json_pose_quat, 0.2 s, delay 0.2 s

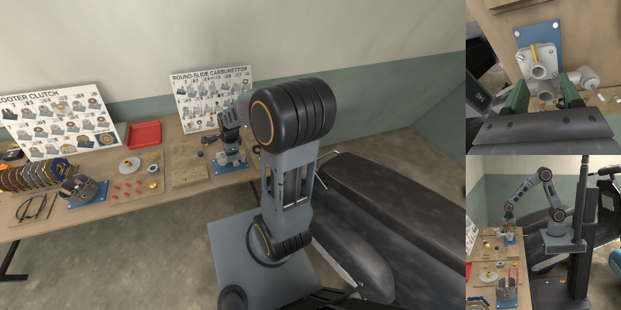R 426 34 83, 0 1 -100, 100 -3 0, 54. Base. Head -17 54. Camera 10 145 650, 57 -17 -80, -29 -96 0
{"arm": {"position": [0.426, 0.034, 0.083], "rotation": [0.003, -0.717, -0.697, -0.003], "gripper": 0.054}, "base": [0.000, 0.000, 0.000], "head": [-0.295, 0.935]}

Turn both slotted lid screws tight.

{"arm": {"position": [0.434, 0.090, 0.082], "rotation": [0.003, -0.717, -0.698, -0.003]}}
